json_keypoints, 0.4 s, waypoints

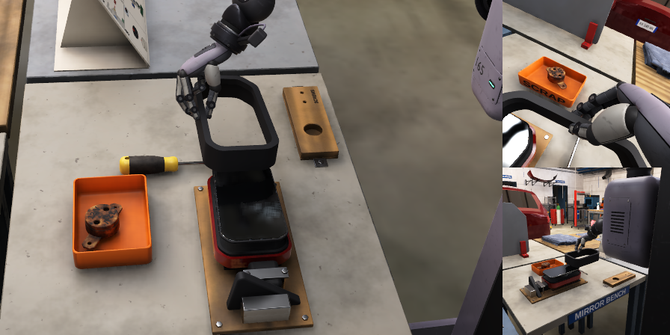R 513 -177 140, -1 48 -88, 99 -9 -6, 5, tips 13 28 105, 22 45 106, 6 47 105, -9 36 47. Base. Camera 665 871 969, -17 -73 -67, -98 18 6
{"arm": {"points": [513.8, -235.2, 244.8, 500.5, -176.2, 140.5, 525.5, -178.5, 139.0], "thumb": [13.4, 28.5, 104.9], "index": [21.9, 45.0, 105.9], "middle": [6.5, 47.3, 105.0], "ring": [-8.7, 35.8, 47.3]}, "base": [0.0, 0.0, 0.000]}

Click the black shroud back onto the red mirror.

{"arm": {"points": [513.5, -134.8, 242.2, 501.7, -74.5, 138.6, 521.4, -77.2, 136.7], "thumb": [19.2, 51.5, 95.8], "index": [17.8, 33.7, 101.2], "middle": [5.0, 38.3, 100.8], "ring": [-8.7, 35.8, 47.2]}}
